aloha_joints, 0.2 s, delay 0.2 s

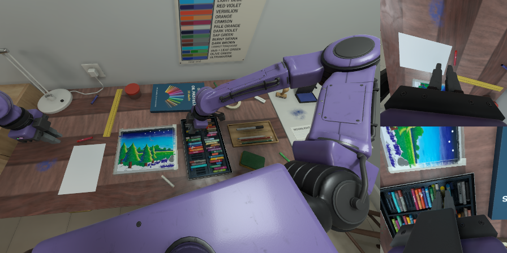R joints 114 45 47 124 -72 -53 1, 403 -116 54, 3 26 -96, 99 -13 0, 9. L joints 109 77 69 104 -54 -104 -40, 474 404 143, 0 0 -100, 99 -15 1, 14. Torso joints 687. Base. Head -17 61. Camera 113 -19 635, 47 -14 -87, -29 -96 0
[1.902, 1.348, 1.196, 1.813, -0.945, -1.811, -0.701, 0.15, 1.985, 0.788, 0.825, 2.161, -1.253, -0.918, 0.021, 0.10, 0.687, 0.000, 0.000, 0.000, -0.294, 1.063]

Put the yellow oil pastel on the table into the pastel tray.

[1.902, 1.348, 1.196, 1.813, -0.946, -1.811, -0.700, 0.15, 1.933, 0.769, 0.800, 2.132, -1.334, -0.867, 0.050, 0.07, 0.688, 0.000, 0.000, 0.000, -0.293, 1.062]
